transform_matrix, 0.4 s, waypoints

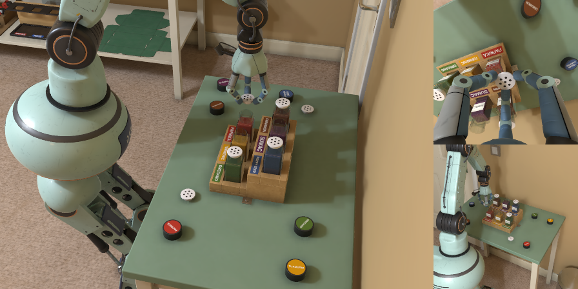R 401 -8 147, 0 0 -100, 88 48 0, 32, tips 0 -25 146, 20 11 146, -21 12 146. Base. Camera 318 -1093 954, 0 74 -67, 100 0 0
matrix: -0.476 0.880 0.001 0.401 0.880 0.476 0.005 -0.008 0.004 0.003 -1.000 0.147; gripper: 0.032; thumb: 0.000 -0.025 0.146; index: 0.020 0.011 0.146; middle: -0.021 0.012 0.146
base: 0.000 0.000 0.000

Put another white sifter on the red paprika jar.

matrix: -0.421 0.907 -0.008 0.397 0.907 0.421 -0.004 -0.037 0.000 -0.008 -1.000 0.155; gripper: 0.017; thumb: 0.000 -0.019 0.144; index: 0.012 0.007 0.143; middle: -0.012 0.007 0.143
